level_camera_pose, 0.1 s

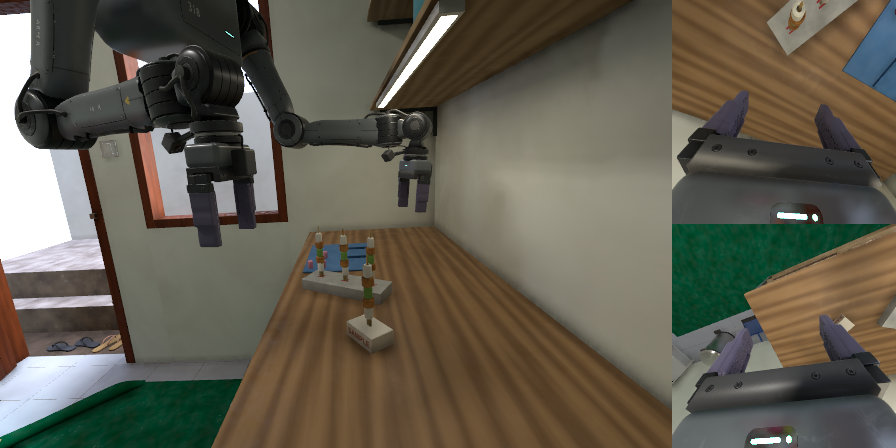R -164 96 447, 0 100 0, 20 0 98, 94. L 202 142 842, -8 100 -2, -24 0 97, 94. Base. Camera 394, -1 21 98, 100 6 0
R459524362500600500520500598094 L551536460492600498476500597094 B500500500

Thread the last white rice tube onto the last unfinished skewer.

done
